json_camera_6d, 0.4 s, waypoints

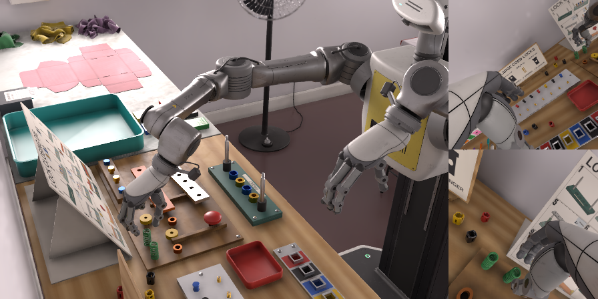R -190 182 1259, 0 85 53, -90 23 -37, 34, tips 14 25 134, 26 76 136, 7 76 135, -11 44 71. L 247 79 984, 0 85 53, 90 -23 37, 104, tips 9 10 133, 25 -112 135, 7 -113 135, -11 -113 131. Base. Camera 882, 0 -85 -53
{"right": {"position": [-0.190, 0.182, 1.259], "rotation": [0.437, 0.476, -0.763, -0.900, 0.227, -0.373], "gripper": 0.034, "thumb": [0.014, 0.025, 0.134], "index": [0.026, 0.076, 0.136], "middle": [0.007, 0.076, 0.135], "ring": [-0.011, 0.044, 0.071]}, "left": {"position": [0.247, 0.079, 0.984], "rotation": [-0.437, -0.475, 0.764, 0.900, -0.231, 0.370], "gripper": 0.104, "thumb": [0.009, 0.010, 0.133], "index": [0.025, -0.112, 0.135], "middle": [0.007, -0.113, 0.135], "ring": [-0.011, -0.113, 0.131]}, "base": [0.000, 0.000, 0.000]}

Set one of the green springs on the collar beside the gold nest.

{"right": {"position": [-0.189, 0.196, 1.267], "rotation": [0.437, 0.476, -0.763, -0.900, 0.228, -0.373], "gripper": 0.026, "thumb": [0.015, 0.029, 0.134], "index": [0.026, 0.070, 0.136], "middle": [0.007, 0.072, 0.135], "ring": [-0.011, 0.044, 0.071]}, "left": {"position": [0.247, 0.079, 0.984], "rotation": [-0.437, -0.475, 0.764, 0.900, -0.231, 0.371], "gripper": 0.104, "thumb": [0.009, 0.010, 0.133], "index": [0.025, -0.112, 0.135], "middle": [0.007, -0.113, 0.135], "ring": [-0.011, -0.113, 0.131]}, "base": [0.000, 0.000, 0.000]}
